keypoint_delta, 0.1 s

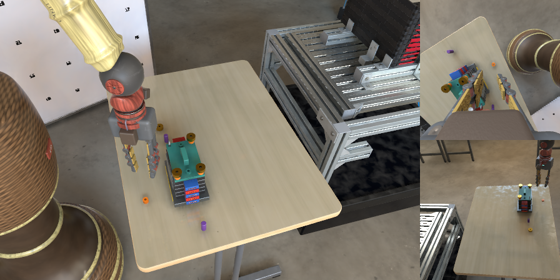R -158 679 528, 1 100 0, -99 1 13, 36. Camera 1538, 1 74 67, 100 -1 0

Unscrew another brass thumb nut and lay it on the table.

R546491507493500484502499514
